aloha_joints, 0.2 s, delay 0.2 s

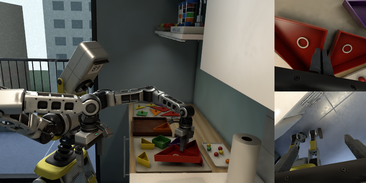R joints -8 130 29 124 -48 81 -136, 312 -254 235, 0 0 -100, 0 -100 0, 110. L joints 97 39 -102 71 -80 84 7, 545 250 75, -1 -4 -100, 41 91 -5, 2. Torso joints 418. Base. Camera 736 -854 697, -37 89 -27, 92 39 2
[1.696, 0.676, -1.784, 1.247, -1.390, 1.465, 0.123, 0.02, -0.148, 2.268, 0.509, 2.168, -0.838, 1.411, -2.368, 1.00, 0.418, 0.000, 0.000, 0.000]

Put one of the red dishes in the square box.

[1.796, 0.862, -1.779, 1.460, -1.382, 1.549, -0.086, 0.00, -0.150, 2.266, 0.506, 2.172, -0.842, 1.406, -2.367, 1.00, 0.420, 0.000, 0.000, 0.000]
